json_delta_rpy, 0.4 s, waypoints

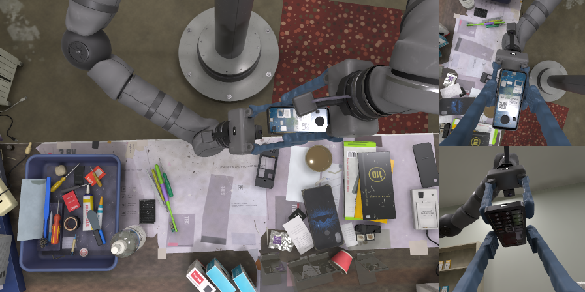R 567 -158 307, 27 66 70, 93 -38 0, 50. L 560 -175 355, -16 -30 -94, -92 39 3, 54. Camera 610 -348 901, -10 6 -99, 41 91 1

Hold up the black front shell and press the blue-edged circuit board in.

{"right": {"position": {"x": 0.0, "y": 0.1, "z": 0.1}, "grip": 0.23}, "left": {"position": {"x": 7.7, "y": 20.9, "z": -9.6}, "rotation": {"roll": 8.4, "pitch": -4.9, "yaw": 0.1}, "grip": 0.12}}
